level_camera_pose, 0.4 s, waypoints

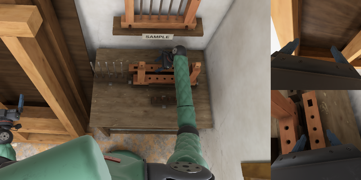R 150 1197 632, -57 82 0, 1 0 100, 71. L -647 966 322, -10 7 99, -100 -1 -10, 110. Base. Camera 1271, 0 94 35, 100 0 0
R538799408443582500501500600071 L338742330490507599400499490110 B500500500

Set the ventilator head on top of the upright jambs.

R533812408443582500502501600071 L338742330490507599400500490110
